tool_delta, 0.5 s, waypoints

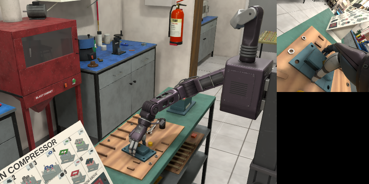R 1 747 1067, -4 100 4, -60 0 -80, 78, tips 13 -10 103, 20 81 105, 5 79 106, -9 34 55, -18 33 50. Base. Camera 775, 0 39 92, 100 0 0

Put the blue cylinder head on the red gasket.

R495492501501508506472t500515503i500495501m500495500r500501497l500500498 B500500500
